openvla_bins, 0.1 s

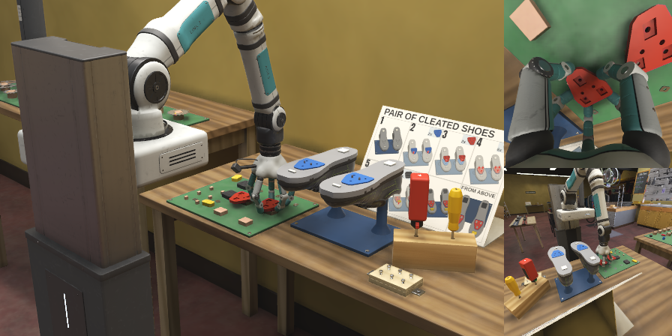R 53 100 1990, 2 94 35, 63 -28 73, 72, tips 0 -45 147, 33 -11 145, 24 35 146, -25 36 146, -32 -10 144. Base. Camera 809, -2 -94 -35

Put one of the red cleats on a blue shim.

128 122 126 128 128 128 92 128 128 128 128 128 128 128 128 128 128 128 128 128 128 128 128 128 128
